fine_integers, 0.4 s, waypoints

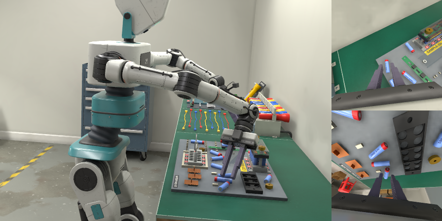R 519 -267 59, -23 -57 -79, 93 -38 1, 29. L 579 331 100, 56 -21 -80, -34 -94 0, 29. Base. Camera 495 -1704 554, -14 97 -19, 99 16 5
51930,-26705,5851,22155,14883,-7548,2919,57861,33089,9979,28355,-4983,9378,2865,0,0,0

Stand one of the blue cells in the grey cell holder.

51918,-26727,5883,22156,14883,-7557,2919,58020,33237,5788,28202,-5015,9712,2865,-65,-2,1
